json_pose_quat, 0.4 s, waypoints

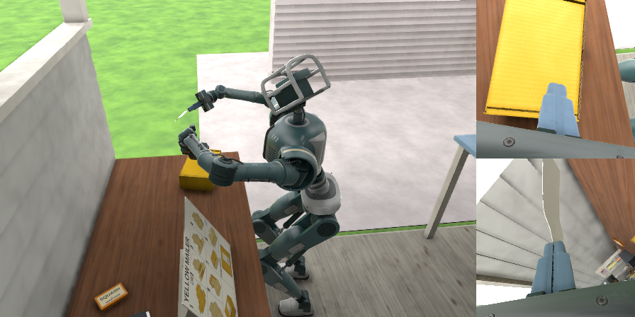R 552 -355 1008, 70 69 -19, -50 28 -82, 0. L 450 9 944, -11 -55 -83, -99 16 2, 0. Base. Camera 196 1347 1839, 5 -83 -56, -100 -6 0
{"right": {"position": [0.552, -0.355, 1.008], "rotation": [0.635, -0.597, 0.486, -0.067], "gripper": 0.000}, "left": {"position": [0.450, 0.009, 0.944], "rotation": [0.231, 0.622, -0.726, 0.182], "gripper": 0.000}, "base": [0.000, 0.000, 0.000]}

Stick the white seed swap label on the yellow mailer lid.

{"right": {"position": [0.481, -0.204, 0.987], "rotation": [0.636, -0.668, 0.384, 0.036]}, "left": {"position": [0.517, 0.008, 0.926], "rotation": [0.219, 0.653, -0.698, 0.194]}}
